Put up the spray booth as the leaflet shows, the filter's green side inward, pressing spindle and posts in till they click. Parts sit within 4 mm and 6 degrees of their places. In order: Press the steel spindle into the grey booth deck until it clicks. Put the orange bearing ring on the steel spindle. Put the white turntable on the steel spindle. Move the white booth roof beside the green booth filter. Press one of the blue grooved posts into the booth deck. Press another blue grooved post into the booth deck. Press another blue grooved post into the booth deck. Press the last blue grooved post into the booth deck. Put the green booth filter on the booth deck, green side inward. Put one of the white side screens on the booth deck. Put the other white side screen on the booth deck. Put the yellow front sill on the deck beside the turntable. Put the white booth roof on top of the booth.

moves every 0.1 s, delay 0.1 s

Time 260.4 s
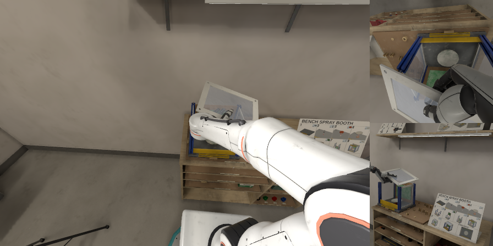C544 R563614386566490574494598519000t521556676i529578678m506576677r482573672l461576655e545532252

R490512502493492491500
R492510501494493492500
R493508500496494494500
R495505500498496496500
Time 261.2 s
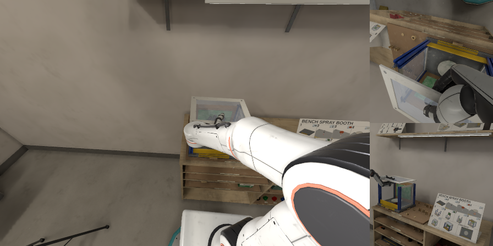C544 R555622388550490586512599504000t521556676i529578678m506576677r482573672l461576655e543532258

hold
hold
R502500499
hold
hold
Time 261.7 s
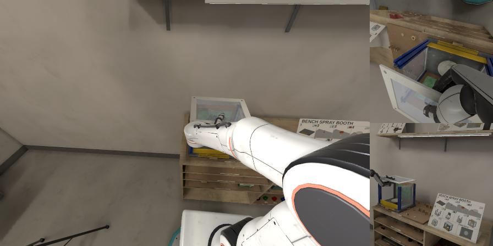C544 R556622388550490586511599504000t521556676i529578678m506576677r482573672l461576655e543532258

R501499500501500500500
hold
hold
hold
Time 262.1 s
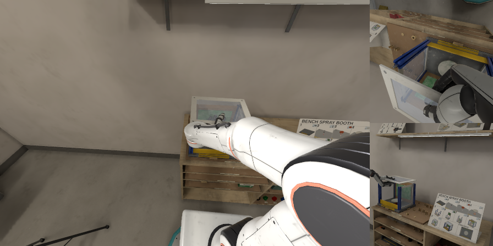C544 R556622388550490586512599505000t521556676i529578678m506576677r482573672l461576655e543532258

R500501499
R500503500500500499500
R500505500
R500506500
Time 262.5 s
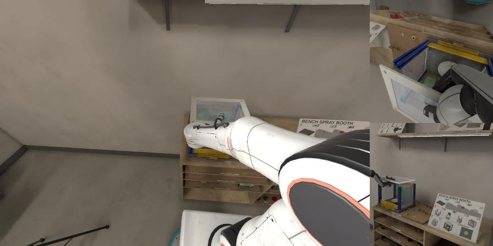C544 R556623388550490586512599504000t521556676i529578678m506576677r482573672l461576655e542532259

R500506500500499499500
R500504500
hold
R501500499
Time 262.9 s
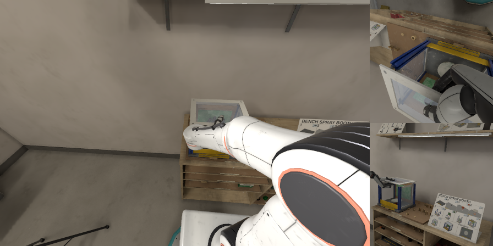C544 R555626388550490586514599504000t521556676i529578678m506576677r482573672l461576655e541533261

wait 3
R500500499
hold
R500502500
R500503500
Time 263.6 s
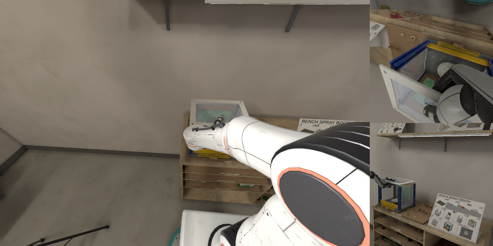C544 R555626388549490586513599504000t521556676i529578678m506576677r482573672l461576655e541533262

R501504499
R501504499
R501504499
R500504499
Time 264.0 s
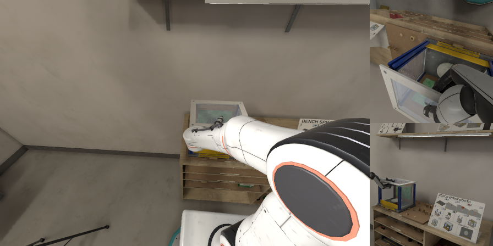C544 R555628388550490586513599504000t521556676i529578678m506576677r482573672l461576655e541533263

R501504499
R501504499
R501504499
R500504499
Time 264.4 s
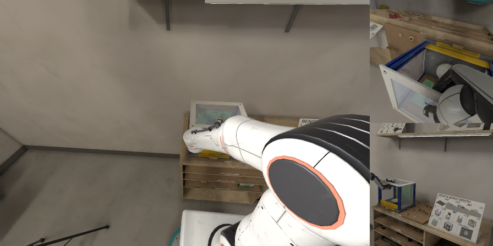C544 R555630388549490586513599504000t521556676i529578678m506576677r482573672l461576655e540533265

R501503499
R501502499t499532486m500492497r501496499
R501499499
hold
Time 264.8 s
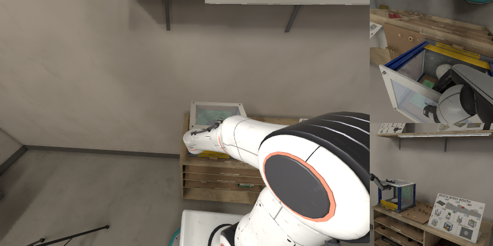C544 R555631389549489586513599505000t521555676i529577677m506576677r482573672l461576655e539533266

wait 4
Rt499522492i499486495m501495498r500498499
Rt500505499i500497499m500499500r500499500
Rt500499500i500501500m500501500r500501500l500501500
Rt500499500i500501500m500501500r500502500l500502500
Rt500499499i500502499m500502499r500502500l500503500
